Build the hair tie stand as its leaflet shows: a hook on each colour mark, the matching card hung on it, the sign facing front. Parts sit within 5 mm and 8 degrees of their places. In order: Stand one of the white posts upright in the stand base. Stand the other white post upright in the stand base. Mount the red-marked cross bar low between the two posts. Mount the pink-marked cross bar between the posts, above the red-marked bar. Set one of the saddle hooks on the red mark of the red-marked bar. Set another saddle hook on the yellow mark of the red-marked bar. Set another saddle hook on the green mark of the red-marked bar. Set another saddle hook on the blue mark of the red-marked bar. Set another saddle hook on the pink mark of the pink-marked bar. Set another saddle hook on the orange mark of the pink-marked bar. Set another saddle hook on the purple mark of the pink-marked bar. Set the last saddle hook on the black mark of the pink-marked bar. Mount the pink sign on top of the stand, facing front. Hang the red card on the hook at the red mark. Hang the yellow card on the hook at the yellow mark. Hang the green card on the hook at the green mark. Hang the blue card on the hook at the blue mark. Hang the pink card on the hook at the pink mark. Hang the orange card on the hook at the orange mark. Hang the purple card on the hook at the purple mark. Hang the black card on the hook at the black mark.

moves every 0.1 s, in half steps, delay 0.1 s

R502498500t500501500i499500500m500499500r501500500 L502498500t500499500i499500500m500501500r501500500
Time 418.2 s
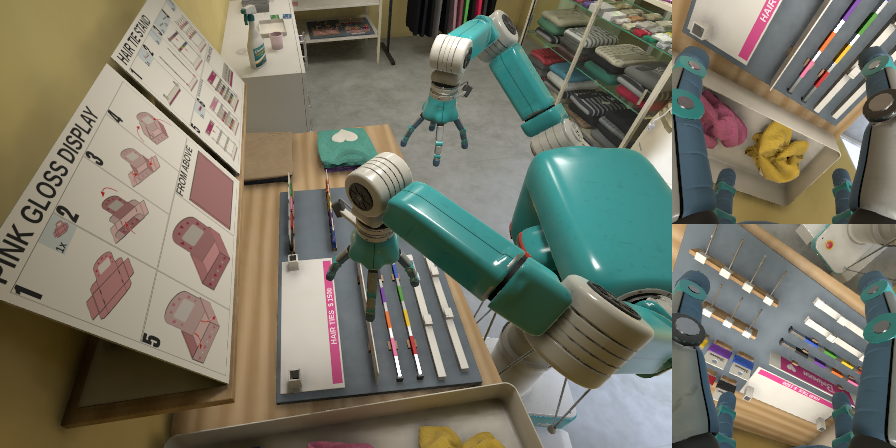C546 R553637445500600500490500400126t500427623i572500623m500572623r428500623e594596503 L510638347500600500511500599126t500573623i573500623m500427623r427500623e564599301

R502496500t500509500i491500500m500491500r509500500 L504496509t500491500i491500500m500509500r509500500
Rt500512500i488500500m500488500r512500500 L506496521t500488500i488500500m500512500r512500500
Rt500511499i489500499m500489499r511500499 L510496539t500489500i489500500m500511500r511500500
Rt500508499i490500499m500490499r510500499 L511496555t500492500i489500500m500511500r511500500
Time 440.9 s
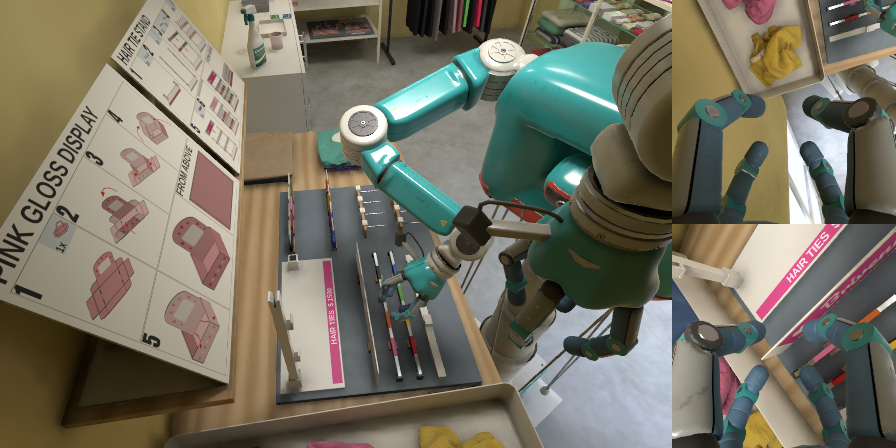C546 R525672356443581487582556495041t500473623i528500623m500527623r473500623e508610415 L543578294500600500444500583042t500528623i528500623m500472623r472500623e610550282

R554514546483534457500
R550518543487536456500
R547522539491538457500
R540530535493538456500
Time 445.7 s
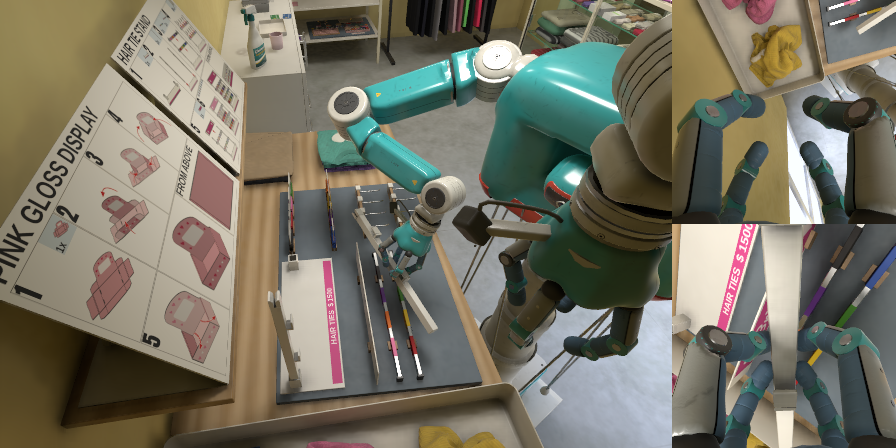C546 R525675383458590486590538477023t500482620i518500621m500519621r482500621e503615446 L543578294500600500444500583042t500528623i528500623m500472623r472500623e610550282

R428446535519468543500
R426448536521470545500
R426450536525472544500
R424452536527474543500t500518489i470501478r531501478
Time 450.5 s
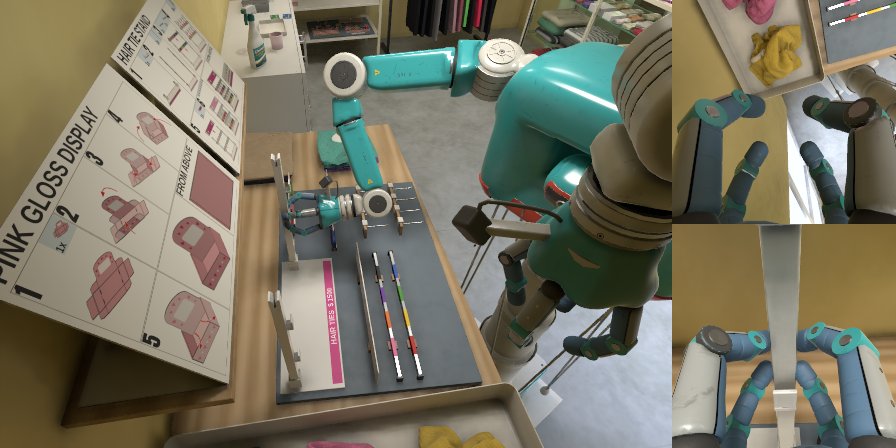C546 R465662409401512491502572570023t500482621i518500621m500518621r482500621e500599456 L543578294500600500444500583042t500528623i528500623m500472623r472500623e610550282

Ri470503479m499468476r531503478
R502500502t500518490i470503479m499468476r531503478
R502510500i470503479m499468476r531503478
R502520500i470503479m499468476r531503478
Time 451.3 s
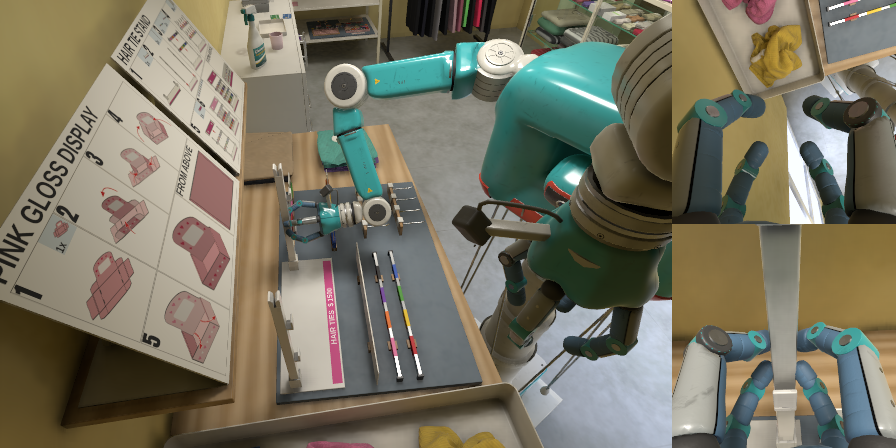C546 R465669409401512491503572570023t500482621i518500621m500518621r482500621e501604455 L543578294500600500444500583042t500528623i528500623m500472623r472500623e610550282

Ri470503479m499468476r531503478
R502500500i470503479m499468477r531503478
R502500500500500498500i471503479m499468477r531503478
Ri471503479m499468477r531503478
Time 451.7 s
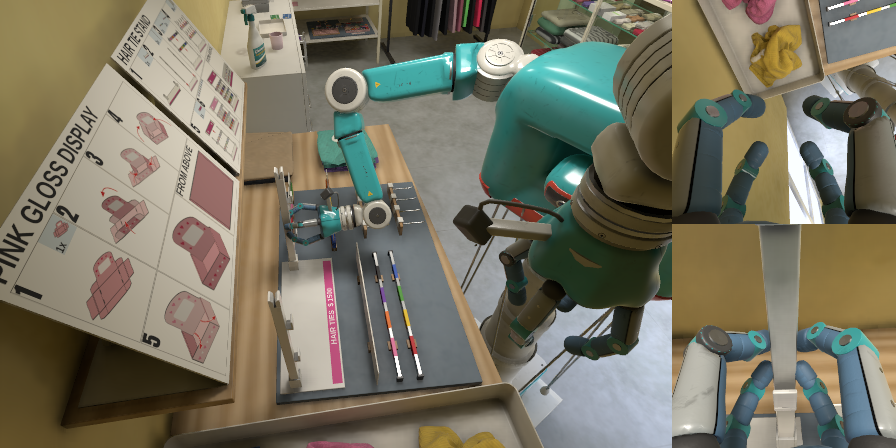C546 R465670409401512491502572570023t500482621i518500621m500518621r482500621e501606454 L543578294500600500444500583042t500528623i528500623m500472623r472500623e610550282

Rt500514493i477502485m499475484r525502485
Rt500505498i491501496m500490496r509501496
Rt500499500i501500500m500501500r499500500
Rt500498500i502500500m500502500r498500500
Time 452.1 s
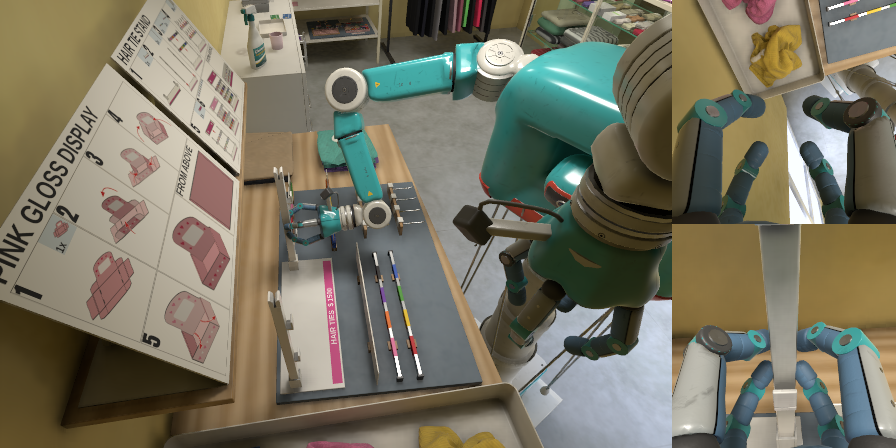C546 R465670409401513491503572570025t500481621i518500621m500519621r482500621e501606454 L543578294500600500444500583042t500528623i528500623m500472623r472500623e610550282

Rt500497500i503500500m500503500r497500500
Rr497500500
hold
Rm500501500
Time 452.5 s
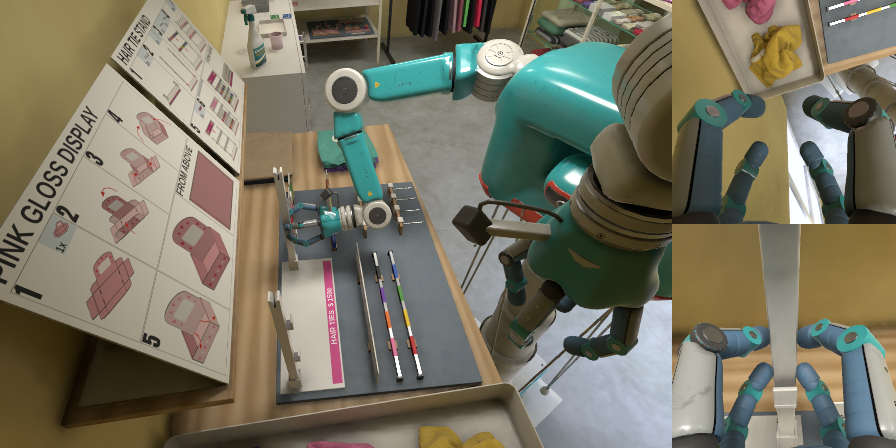C546 R465671409401513491503572570031t500478621i522500621m500522622r478500621e501606454 L543578294500600500444500583042t500528623i528500623m500472623r472500623e610550282

hold
R500496502
hold
hold
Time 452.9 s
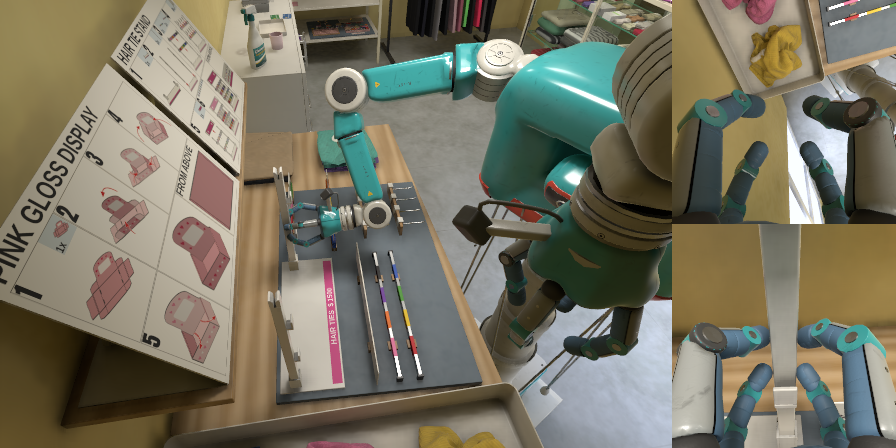C546 R465671409401513491503572569032t500478621i522500621m500523622r477500621e501606454 L543578294500600500444500583042t500528623i528500623m500472623r472500623e610550282

hold
R521494504e500502492
R546492505498500500500
R568490502491502494500i501500500
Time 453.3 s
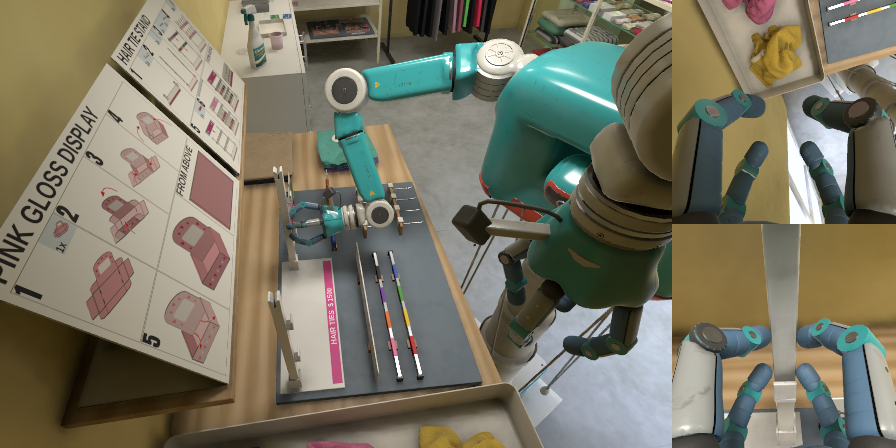C546 R468670409401513491503572569032t500478621i522500621m500523622r477500621e501605454 L543578294500600500444500583042t500528623i528500623m500472623r472500623e610550282

R580490502479506488500t500498501i503500501m500502501r498500501
R569494498465508481500t500497501i504500501m500503501r497500501
R552498493454510475500t500496501i504500501m500504501r496500501
R541498490451514471500t500497501i503500501r497500501
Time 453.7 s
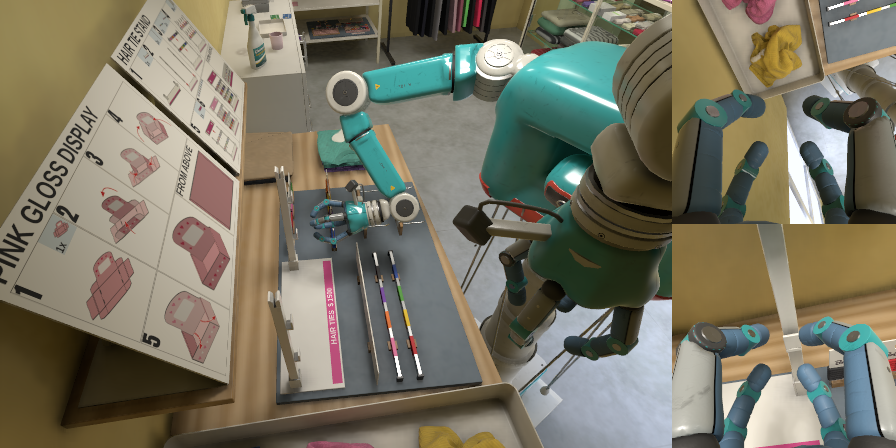C546 R483669409403523492515583554036t500476622i525500622m500525622r476500622e502608455 L543578294500600500444500583042t500528623i528500623m500472623r472500623e610550282

R538498486451516471500
R540500484452518473500t500499501r498500501
R541502483452520473500e506518507
R543502481453522471500t500499500e505518505
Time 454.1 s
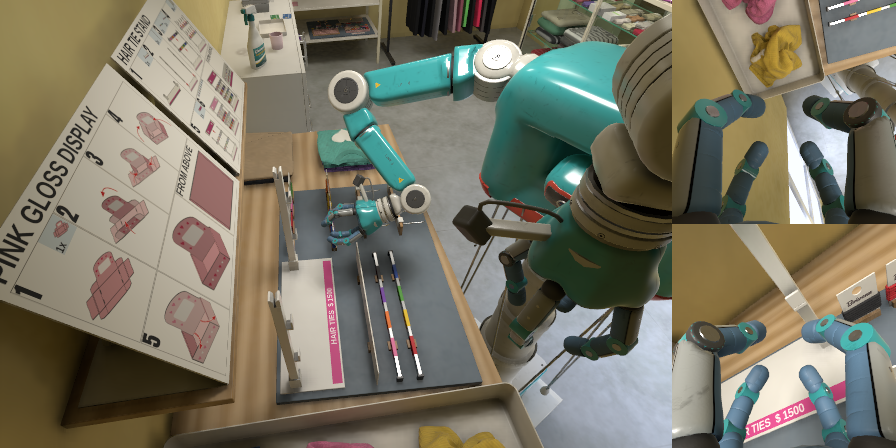C546 R491670406409540493539591517040t500473623i527500623m500527623r473500623e503611460 L543578294500600500444500583042t500528623i528500623m500472623r472500623e610550282

R543502479455524470500e507522503
R542502477456528472500i501500501e508528498
R542504475456530472500
R544504475457532472500i501500500
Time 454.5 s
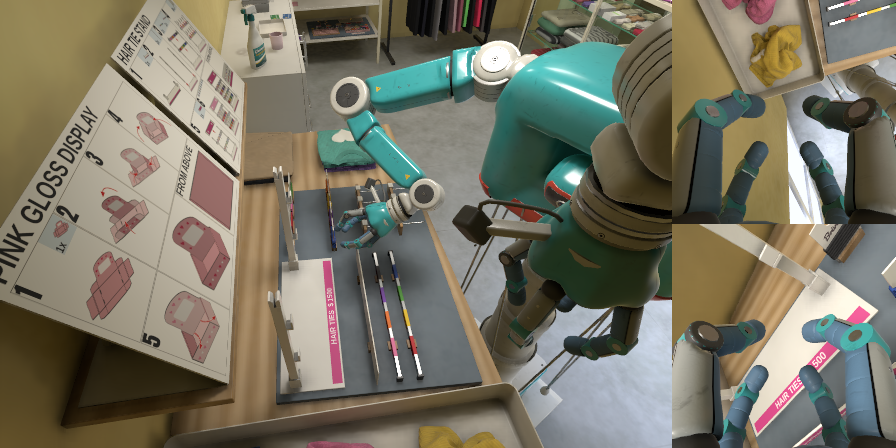C546 R501671401418557493557579478041t500472623i527500623m500527623r472500623e504616460 L543578294500600500444500583042t500528623i528500623m500472623r472500623e610550282

R544506475461534471500
R543506473464534473500
R543506471464536473500
R541506471464540473500
